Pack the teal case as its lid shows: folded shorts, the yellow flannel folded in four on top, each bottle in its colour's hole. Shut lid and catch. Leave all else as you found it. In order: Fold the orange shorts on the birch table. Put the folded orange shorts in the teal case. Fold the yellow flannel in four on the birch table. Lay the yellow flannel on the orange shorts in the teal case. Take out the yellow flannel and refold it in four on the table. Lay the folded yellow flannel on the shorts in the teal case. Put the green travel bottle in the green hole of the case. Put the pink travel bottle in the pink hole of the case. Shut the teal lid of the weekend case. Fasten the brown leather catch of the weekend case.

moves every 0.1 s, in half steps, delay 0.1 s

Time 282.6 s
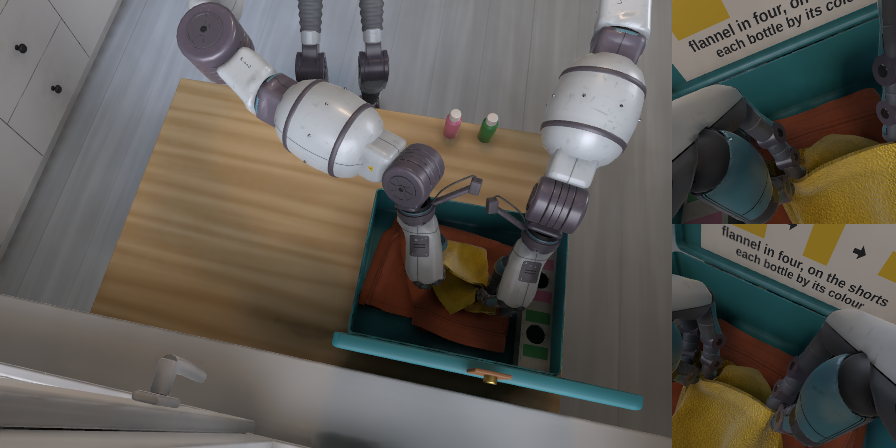C568 R539750323526596513485517403000t520549654i531563655m508558653e436690412 L567761314483598512508490599000t522442649i538435653m507437651e616667436

Li496519491
Lt506478490m500506498
hold
Li499521491
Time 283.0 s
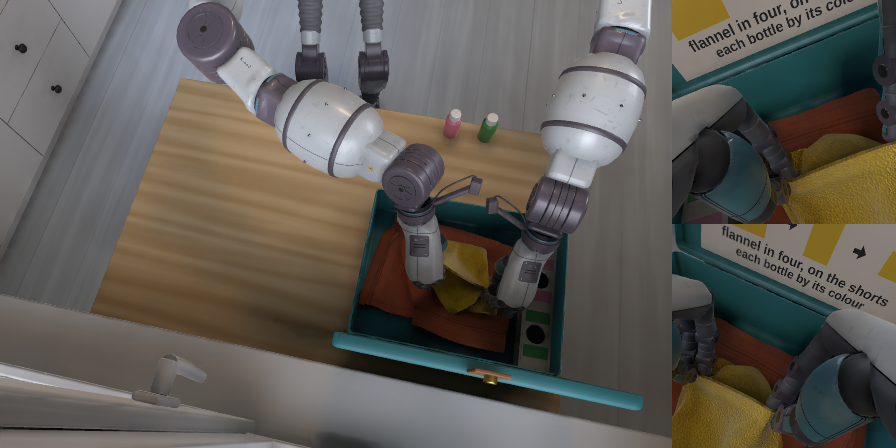C568 R539750323526596513485517403000t520549654i531563655m508558653e436690412 L567761314483598512508490599000t517442649i530433654m506435652e616667436

hold
Lt509477489i500522490
Lm502508497
L500500500
hold
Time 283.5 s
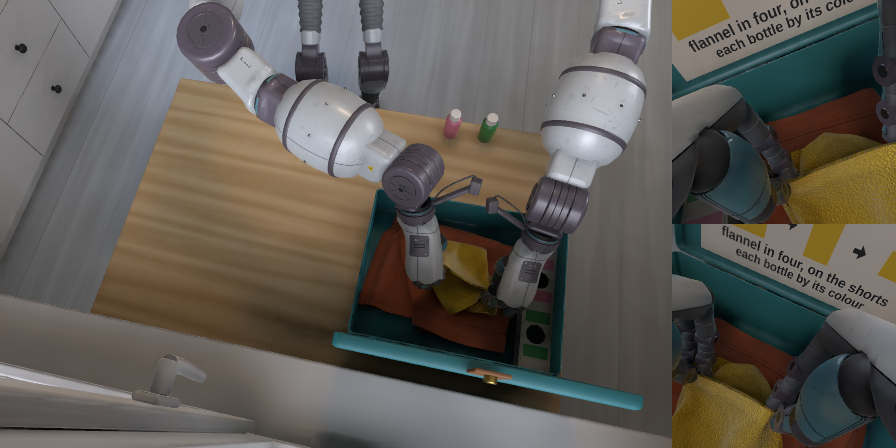C568 R539750323526596513485517403000t520549654i531563655m508558653e436690412 L567761314483598512508490599000t518442649i530433654m505436652e616667436

hold
L500494500
L499488503
L499480503
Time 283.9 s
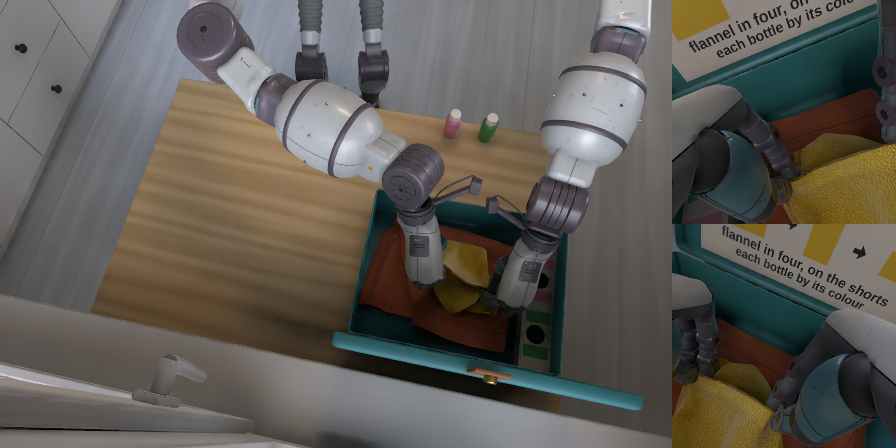C568 R539750323526596513485517403000t520549654i531563655m508558653e436690412 L567761314484598512508490599000t519442650i533434654m506436653e616667436

L500476504
L500472504e507478505
L500470504
L500470504
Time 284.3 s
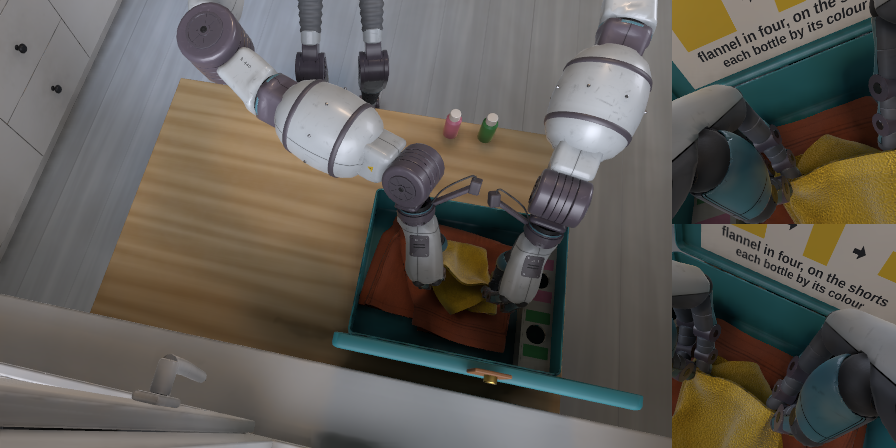C568 R539750323526596513485517403000t520549654i531563655m508558653e436690412 L567757315484598512508490599000t519442650i533434654m506436653e617664437

L500472504
L499478503
L499484503
hold
